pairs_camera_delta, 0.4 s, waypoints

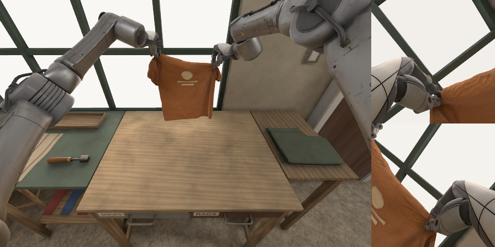R 141 -289 782, -19 38 91, -32 -90 31, 0, tips 17 42 136, 19 58 136, 8 56 137, -11 51 132. L -136 -327 752, 7 36 93, -12 93 -35, 0, tips 17 -43 135, 26 -55 136, 6 -54 136, -11 -51 131. Base. Head 0 39. Camera 1473, 0 -77 -63

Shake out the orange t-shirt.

R: position x=-1 y=+23 z=+1 thumb thumb_x=+5 thumb_y=+35 thumb_z=-17 index index_x=+2 index_y=-20 index_z=-9 middle middle_x=-2 middle_y=-13 middle_z=-7 | L: position x=+0 y=+22 z=+1 thumb thumb_x=+4 thumb_y=-33 thumb_z=-16 index index_x=-5 index_y=+20 index_z=-9 middle middle_x=+0 middle_y=+10 middle_z=-6 ring ring_x=+0 ring_y=+0 ring_z=+0 | base forward=+1 left=+0 turn_left=+0.0
